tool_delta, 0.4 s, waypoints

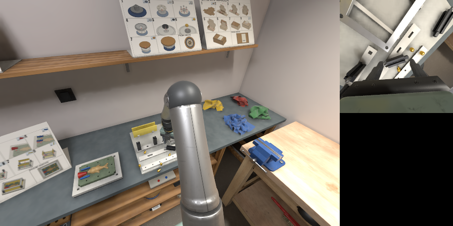R 8 673 569, 9 100 -2, 92 -9 -39, 75. Base. Camera 1604, 0 60 80, 100 0 0

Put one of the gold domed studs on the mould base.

R467505502509502435494 B500500500
